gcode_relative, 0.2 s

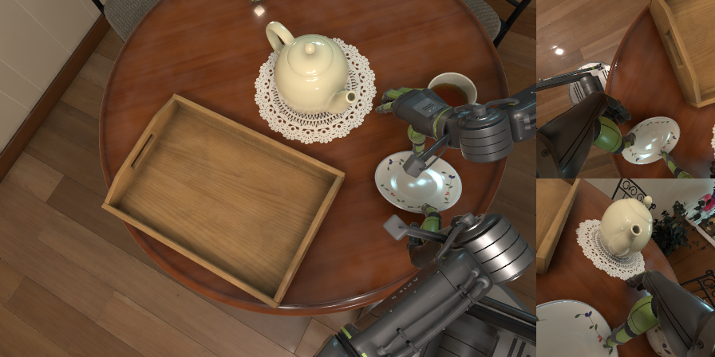R 403 -320 22, 7 -4 -100, 87 -49 8, 96, tips 15 -12 123, 21 106 124, 4 106 125, -13 107 122, -28 104 102. L 303 -155 81, 25 -67 -70, 12 -70 71, 25, tips 15 -27 124, 21 -67 125, 4 -67 126, -12 -67 121, -28 -69 109. Camera 398 38 775, 24 -19 -95, -87 -48 -12

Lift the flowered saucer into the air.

T2 G91 G1 X0.0 Y0.0 Z0.0 A0.0 B0.0 C0.0 S25.0
